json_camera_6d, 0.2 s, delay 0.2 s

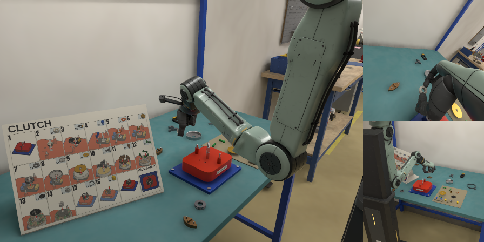R -1 46 1100, -15 89 44, 11 -42 90, 8, tips 22 36 129, 24 74 130, 8 53 76, -14 51 67. Base. Camera 587, 3 -92 -39
{"arm": {"position": [-0.001, 0.046, 1.100], "rotation": [-0.983, -0.181, 0.036, 0.111, -0.424, 0.899], "gripper": 0.008, "thumb": [0.022, 0.036, 0.129], "index": [0.024, 0.074, 0.130], "middle": [0.008, 0.053, 0.076], "ring": [-0.014, 0.051, 0.067]}, "base": [0.000, 0.000, 0.000]}

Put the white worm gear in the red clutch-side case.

{"arm": {"position": [0.026, 0.039, 1.053], "rotation": [-0.941, -0.253, 0.227, 0.314, -0.393, 0.864], "gripper": 0.000, "thumb": [0.023, 0.041, 0.127], "index": [0.025, 0.070, 0.128], "middle": [0.008, 0.053, 0.076], "ring": [-0.014, 0.051, 0.067]}, "base": [0.000, 0.000, 0.000]}
